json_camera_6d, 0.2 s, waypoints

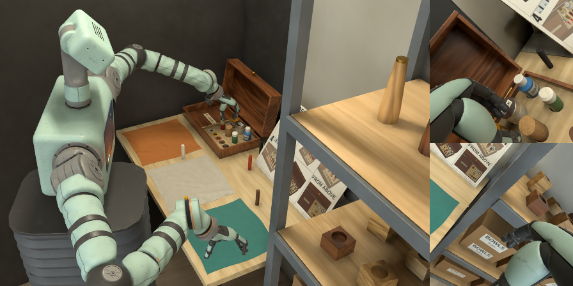R 27 296 1321, -1 81 59, 97 -13 19, 81, tips 13 -10 103, 18 89 104, 3 90 105. L 58 -104 2015, 0 81 58, -98 11 -17, 30, tips 13 -18 105, 18 -61 106, 4 -61 106. Base. Camera 1218, 0 -81 -59
{"right": {"position": [0.027, 0.296, 1.321], "rotation": [-0.232, -0.573, 0.786, 0.973, -0.132, 0.190], "gripper": 0.081, "thumb": [0.013, -0.010, 0.103], "index": [0.018, 0.089, 0.104], "middle": [0.003, 0.090, 0.105]}, "left": {"position": [0.058, -0.104, 2.015], "rotation": [0.201, 0.571, -0.796, -0.980, 0.114, -0.166], "gripper": 0.030, "thumb": [0.013, -0.018, 0.105], "index": [0.018, -0.061, 0.106], "middle": [0.004, -0.061, 0.106]}, "base": [0.000, 0.000, 0.000]}

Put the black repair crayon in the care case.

{"right": {"position": [0.028, 0.296, 1.321], "rotation": [-0.232, -0.574, 0.786, 0.973, -0.135, 0.189], "gripper": 0.081, "thumb": [0.013, -0.010, 0.103], "index": [0.018, 0.089, 0.104], "middle": [0.003, 0.090, 0.105]}, "left": {"position": [0.077, -0.082, 1.985], "rotation": [0.200, 0.580, -0.790, -0.980, 0.115, -0.164], "gripper": 0.031, "thumb": [0.013, -0.018, 0.105], "index": [0.018, -0.061, 0.106], "middle": [0.004, -0.061, 0.105]}, "base": [0.000, 0.000, 0.000]}
